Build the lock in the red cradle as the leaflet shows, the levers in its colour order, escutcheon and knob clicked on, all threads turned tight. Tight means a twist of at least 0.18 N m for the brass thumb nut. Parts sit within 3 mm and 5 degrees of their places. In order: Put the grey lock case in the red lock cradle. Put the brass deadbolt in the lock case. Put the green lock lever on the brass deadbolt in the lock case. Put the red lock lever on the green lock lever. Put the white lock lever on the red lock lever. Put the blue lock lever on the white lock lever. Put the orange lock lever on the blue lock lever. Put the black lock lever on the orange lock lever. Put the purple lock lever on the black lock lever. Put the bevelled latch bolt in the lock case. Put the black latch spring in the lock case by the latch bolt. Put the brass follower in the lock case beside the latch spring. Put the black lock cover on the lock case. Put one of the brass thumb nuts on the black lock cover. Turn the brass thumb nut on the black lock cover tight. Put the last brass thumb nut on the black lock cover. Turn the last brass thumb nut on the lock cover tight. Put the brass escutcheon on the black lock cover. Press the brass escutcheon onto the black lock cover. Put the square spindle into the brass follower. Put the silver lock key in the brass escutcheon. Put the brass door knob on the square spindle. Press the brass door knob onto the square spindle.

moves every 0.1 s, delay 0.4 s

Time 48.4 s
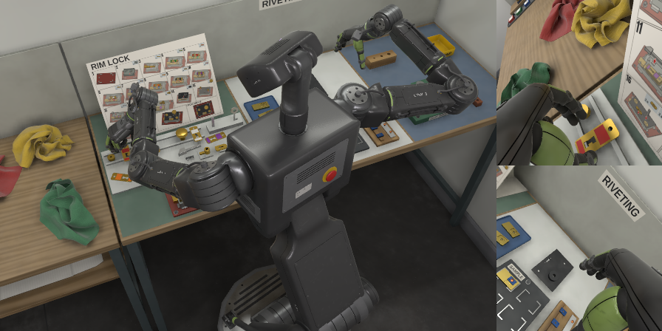C550 R575766592500600500440500580096t515488623i521606624m504606625r487607622l472604602e637743518 L384824548499600499593501536042t515482624i524425625m507425626r490460566l479461559e422774480

L500499499
L500500499
L501504498
L501508498
L501511498
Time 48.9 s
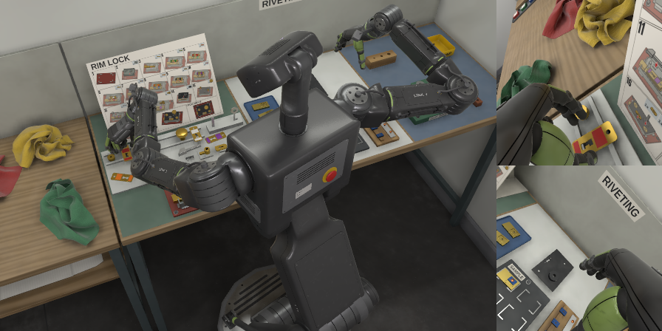C550 R575766592500600500440500580096t515488623i521606624m504606625r487607622l472604602e637743518 L384825548498600499593502538042t515482624i524425625m507425626r490460566l479461559e424773482

L501511498499500500500
L501510499
L500508499t500495500i500505500m500506500
hold
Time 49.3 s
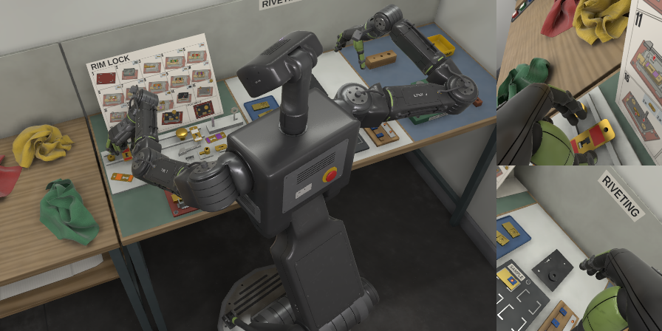C550 R575766592500600500440500580096t515488623i521606624m504606625r487607622l472604602e637743518 L384828548498600499593502538042t515482624i524425625m507425626r490460566l479461559e425774482

L500502498t500495500i500505500m500505500
L499502498500501500500t500495500i500505500m500506500
Lt500495500i500505500m500506500
Lt501495500i500505500m500506500
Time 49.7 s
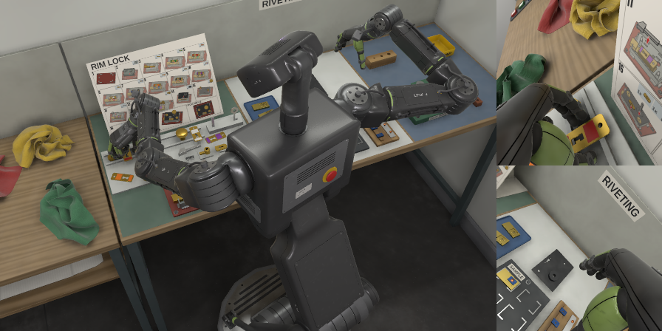C550 R576766592500600500440500580096t515488623i521606624m504606625r487607622l472604602e637743518 L384831548498600498593502538037t515481624i524428625m506429626r490460566l479461559e426774483

L498502497500499500500t501493500i500505500m500506500
Li500505500m500503500
Lt501497499i500506500m500500499
Lt501493499i500502500m500503499
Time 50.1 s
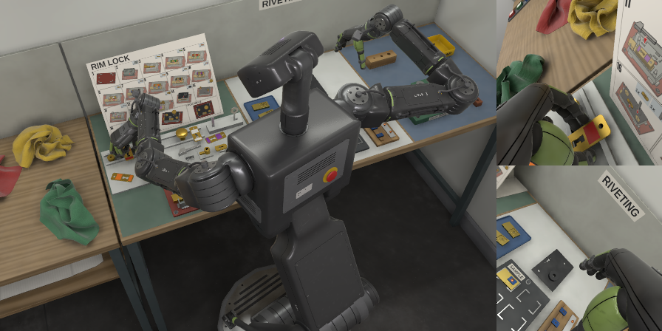C550 R576766592500600500440500580096t515488623i521606624m504606625r487607622l472604602e637743519 L385831548498600499593502537030t514479625i524433625m506435626r490460566l479461559e426774483

L499502497t502486497i499504498m500506497r500500498l500500499
L499497497t502478495i499506497m499509497r500500497l500500497
L499492497t502476494i499507497m499509496
L500487499t502479495i499508498r500500497
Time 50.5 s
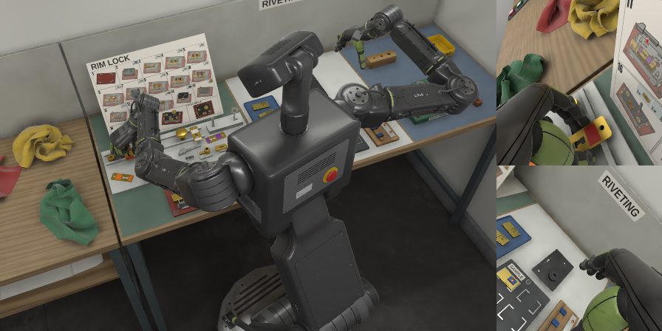C550 R576766592500600500440500580096t515488623i521606624m504606625r487607622l472604602e637743519 L384831548499600499593502537028t514480625i524438626m507437625r490460566l479461559e426774483

L500485499m500510496r500500497l501499497
L500485498i498509497e494494500
L500487498t501480495r500500497
L500492498r500500497l500500498
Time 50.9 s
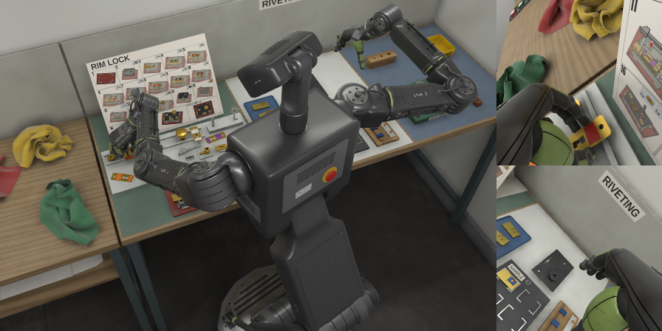C550 R575766592500600500440500580096t515488623i521606624m504606625r487607622l472604602e637743519 L384829547498600499593502537025t515477624i524437625m506438626r490460563l479461557e425774482

L500497499
hold
Lr500499498l500499498
hold
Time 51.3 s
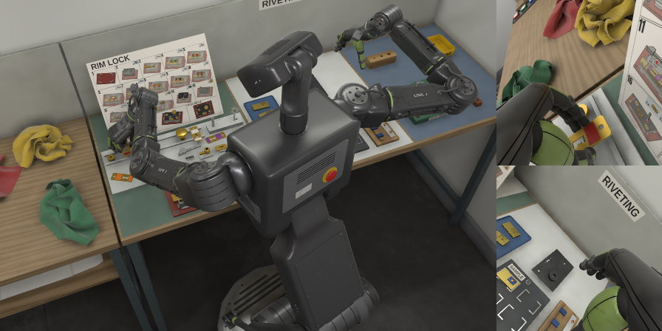C550 R575766592500600500440500580096t515488623i521606624m504606625r487607622l472604602e637743518 L384824547498600499593502537025t515477625i523437625m507438626r490460560l479460554e423772482

hold
Lr499499499l500499499
L501499498
hold
Lr500498500
hold
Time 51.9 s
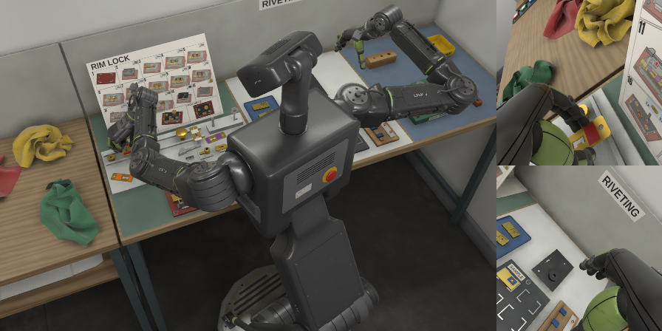C550 R575766592500600500440500580096t515488623i521606624m504606625r487607622l472604602e637743518 L384824547498600499593502537025t514477625i523437625m507438626r490459557l479459551e423772482

hold
B497503500
B488512501
B477522501
B469529501
B467531501
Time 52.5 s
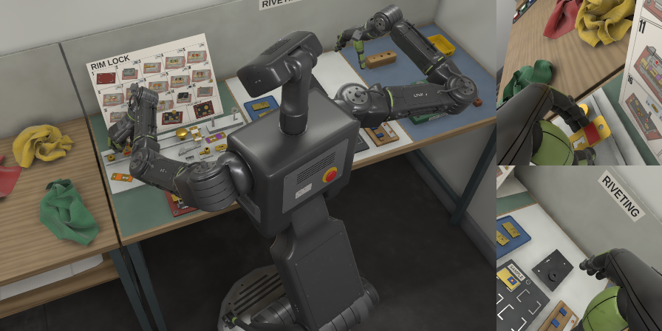C550 R575766592500600500440500580096t515488623i521606624m504606625r487607622l472604602e637743518 L384824547498600499593502537025t514477625i523437625m507438626r490457556l478458551e423773481

B473526502
B484515501
hold
hold
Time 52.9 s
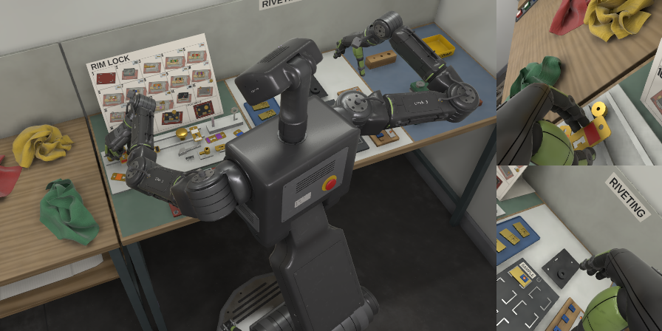C550 R573766577500600500440500580096t515488623i521606624m504606625r487607622l472604602e635743501 L382824532498600499593502538025t514477625i523437625m507438626r490457556l478458551e420773463

Li500508498m499511495r500500499
hold
hold
hold
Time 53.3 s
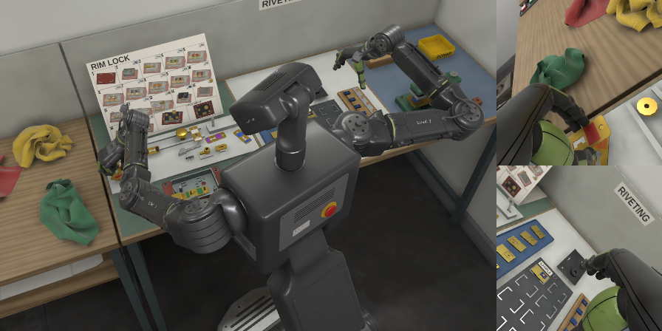C550 R572765568500600501440500580096t515488623i521606624m504606625r487607622l472604602e634742497 L381824523498600499592502538025t514477625i523437625m507438626r490457556l478458551e421772459

hold
hold
hold
hold
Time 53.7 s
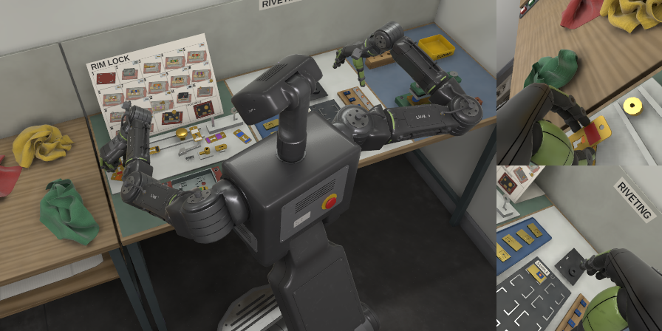C550 R572766571500600500440500580096t515488623i521606624m504606625r487607622l472604602e634743497 L381824525498600498592502538025t514477625i525437625m507438625r490457556l478458550e420773459

L503490496500504500500
L509482493500509500500
L523482490500517500500
L537486488499524500500
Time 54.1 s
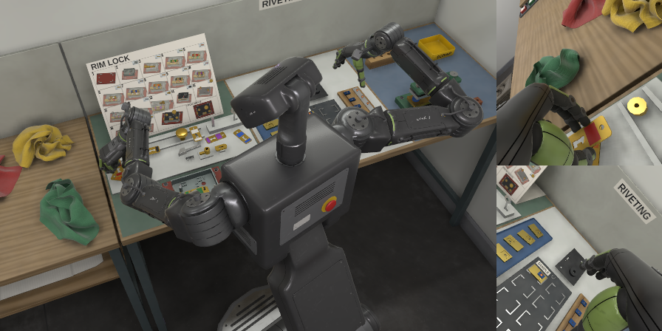C550 R572766570500600500440500580096t515488623i521606624m504606625r487607622l472604602e634743497 L382824525498600499593502538025t514477625i525437625m507438625r490457556l478458550e420772459

L544491486499528500500
L546496485499530500500
L544499485498531500500e490506474
L543500486498531500500e490503477
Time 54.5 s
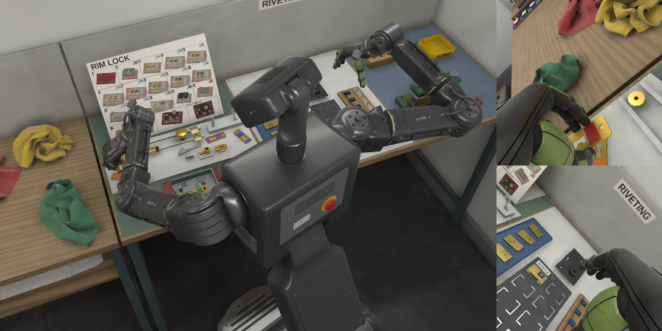C550 R572766570500600500440500580096t515488623i521606624m504606625r487607622l472604602e634743497 L389818522498600499598502520025t514477625i525437625m507438625r490457556l478458550e415777449

L542499487499531500500e492502480
L542500487499531499500
L542499486499530500500
L543500486499530500500
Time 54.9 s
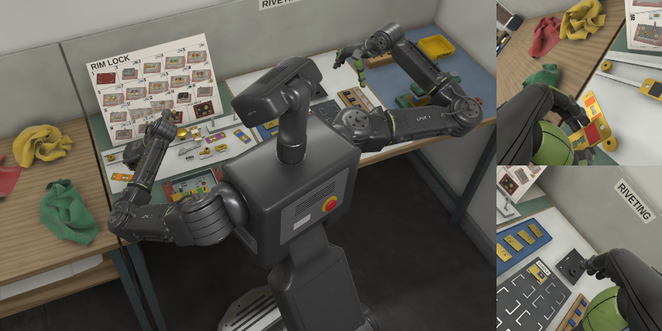C550 R572766570500600500440500580096t515488623i521606624m504606625r487607622l472604602e634743497 L409816517496600498597503474025t514477625i525437625m507438625r490457556l478458550e412780437

L544502486499530500500
L544504486499529501500e497500492
L539509487499525501500e498501493
L530513490500520500500e500503493
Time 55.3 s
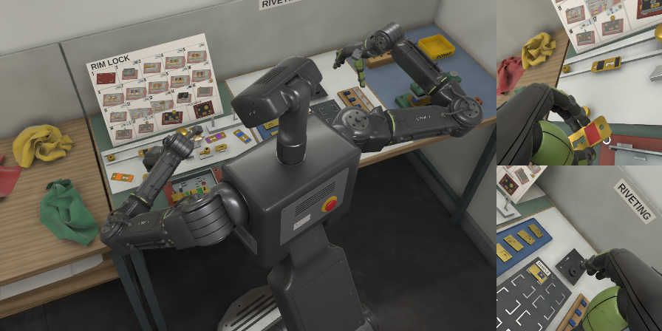C550 R572766570500600500440500580096t515488623i521606624m504606625r487607622l472604602e634743497 L428816511495600498575502434025t514477625i525437625m507438625r490457556l478458550e409781429

L517513494500512499500
L505510497500505499500
L499505499
hold
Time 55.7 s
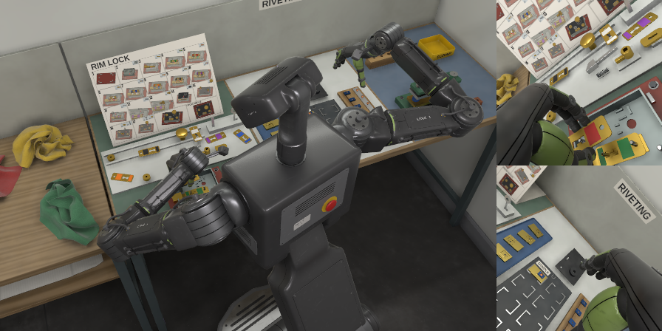C550 R572766570500600500440500580096t515488623i521606624m504606625r487607622l472604602e634743497 L446819507493600499542502409025t514477625i525437625m507438625r490457556l478458550e409782426

hold
L500499499
Lt503480495i498508497
L499501499
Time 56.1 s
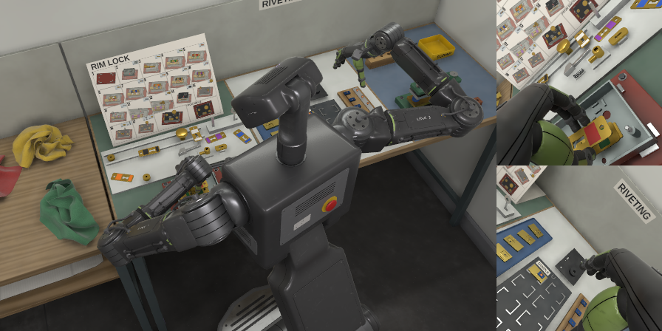C550 R572766570500600500440500580096t515488623i521606624m504606625r487607622l472604602e634743497 L448823506493600499534502406025t514477625i525437625m507438625r490457556l478458550e409783425

L499503498501499499500
L498504498
L498504498501499499500
hold
L500501499
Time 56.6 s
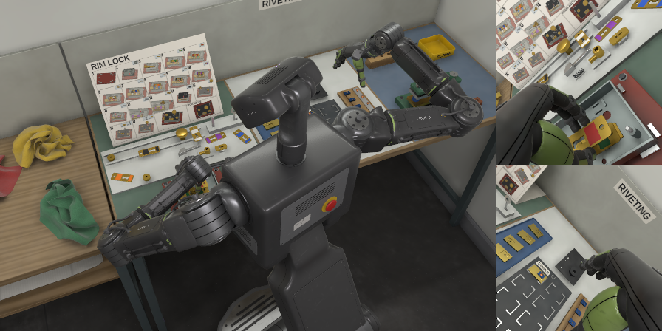C550 R572766570500600500440500580096t515488623i521606624m504606625r487607622l472604602e634743497 L448823506494600499535502406025t515477625i524437625m507438625r490457556l478458550e409783425

L500501499
L500502499t500480495
L499502499500500499500
L499502499500500498500
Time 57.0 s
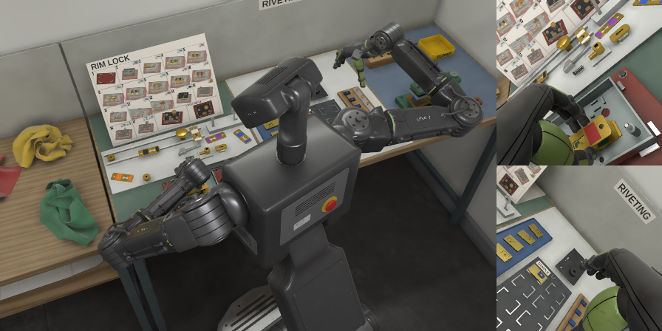C550 R572766570500600500440500580096t515488623i521606624m504606625r487607622l472604602e634743497 L448825505495600500536502407025t516477625i524437625m507438625r490457556l478458550e409783423

hold
hold
L500499499501500500500
hold
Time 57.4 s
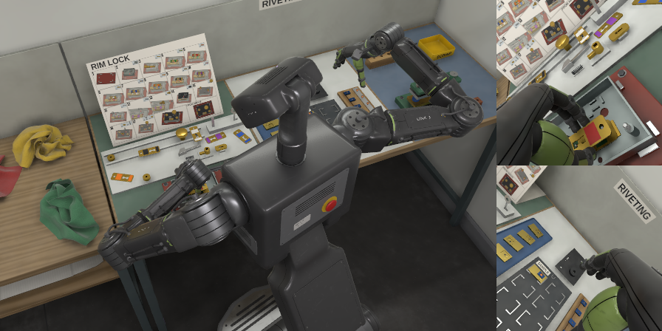C550 R572766570500600500440500580096t515488623i521606624m504606625r487607622l472604602e634743497 L448827505496600500536502407025t515477625i524437625m507438625r490457556l478458550e410784422

hold
Lt501485497i499506499m499508497
Lt500495499i500502499m500503499
Lt500501500i500499500m500499500
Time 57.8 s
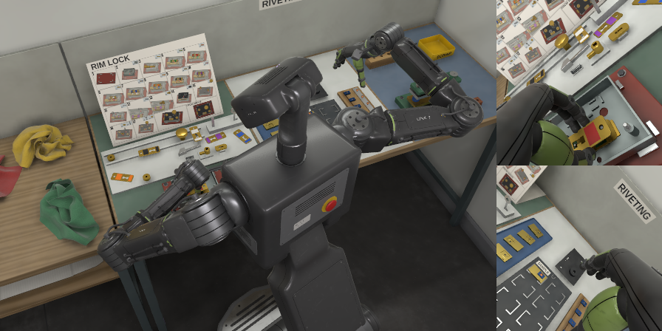C550 R572766570500600500440500580096t515488623i521606624m504606625r487607622l472604602e634743497 L448827505497600501536502407025t514477625i524438625m507438625r490457556l478458550e410784422

Lt500503500i500497500m500497500
Lt500505500i500495500m500495500
Li500492500m500490499r500502504l501502502
L499497499t501500500m500492500r500501504l500502505
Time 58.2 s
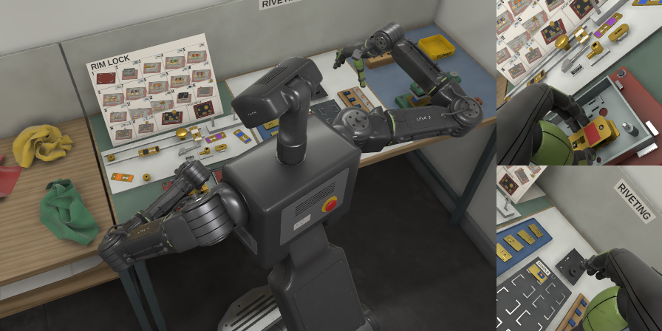C550 R572766570500600500440500580096t515488623i521606624m504606625r487607622l472604602e634743497 L448827505497600501536502407026t514478625i524437625m507438625r490457556l478458550e410784422

L499495499t501497500r500502507l500501504
L500494499m499499500l500501506
L500494499t500497500r500500504
L500494499r500500502l501501504
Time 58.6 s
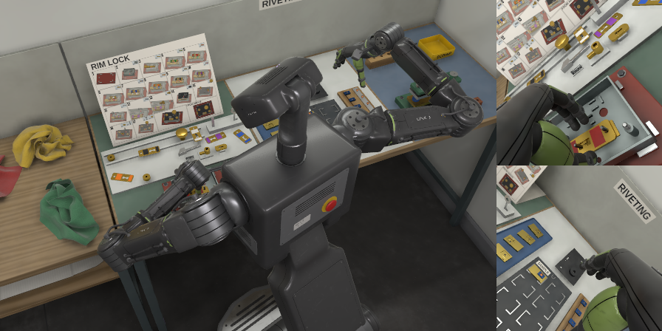C550 R572766570500600500440500580096t515488623i521606624m504606625r487607622l472604602e634743497 L448827505497600501536502407035t514483625i524432625m507432625r490458556l478459551e410784422

L500494499r500500502
Lr500500502
L499498499r500500502
hold
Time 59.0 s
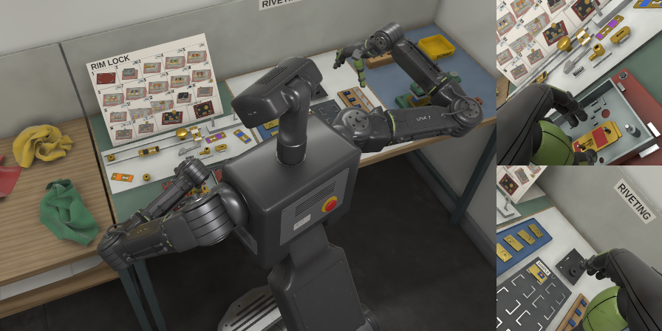C550 R572766570500600500440500580096t515488623i521606624m504606625r487607622l472604602e634743497 L448824505497600501536502407037t515479625i524428625m506428625r490459564l478461558e409783422

hold
L500490506t500506500i500494500m500494500
L499482515t500518500i500482500m500482500
L498482531t500521500i500479500m500479500
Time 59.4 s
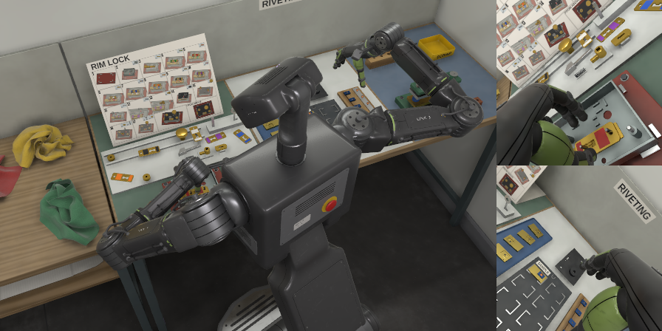C550 R572766570500600500440500580096t515488623i521606624m504606625r487607622l472604602e634743497 L448823505497600501536502407036t515479625i524428625m506428625r490459566l479461559e409783422

L497488545e508492539
L497493553500499499500e511491541
L496497554
L496498553
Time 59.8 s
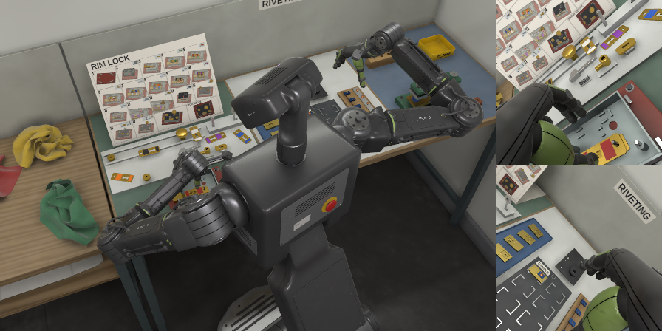C550 R572766570500600500440500580096t515488623i521606624m504606625r487607622l472604602e634743497 L448819510497600501536502407057t515489625i524417626m506417625r490459566l479461559e409782426

L496498552
L497499553502499499500
L497500553
L496504553
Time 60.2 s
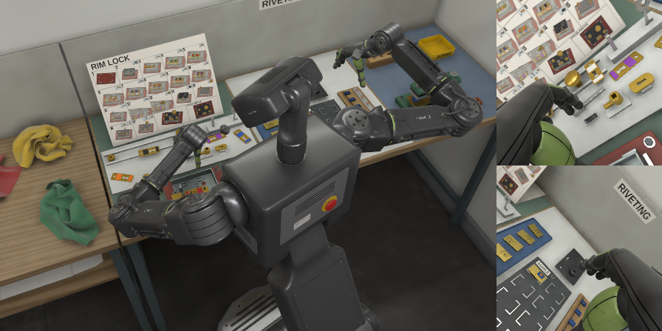C550 R572766570500600500440500580096t515488623i521606624m504606625r487607622l472604602e634742497 L445816537498600500537501407080t515500625i524406625m506406625r490459566l479461559e416778448

L496509549e532483536
L498516534e525486526
L499519518e517492515
L498513506e509497507
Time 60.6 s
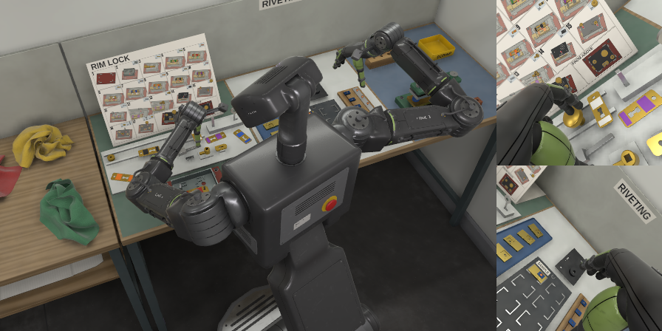C550 R572766570500600500440500580096t515488623i521606624m504606625r487607622l472604602e634743497 L444817558499600501538501407080t515501625i524406625m506406625r490459566l479461559e423774460

hold
hold
L500500499
hold
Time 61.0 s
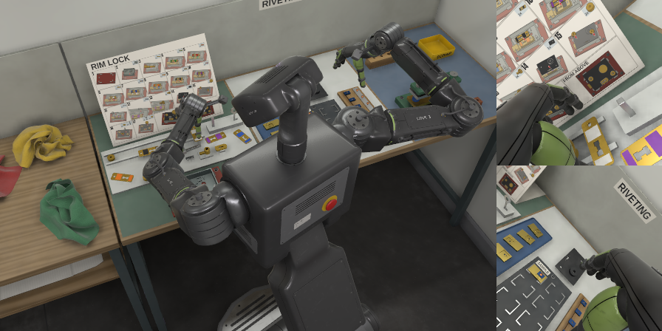C550 R572766570500600500440500580096t515488623i521606624m504606625r487607622l472604602e634743497 L443824571498600501538501407080t515500625i524406625m506406625r490459566l479461559e434769472

hold
L502503499
L505508499500499499500e505499503
L505511499e505498504
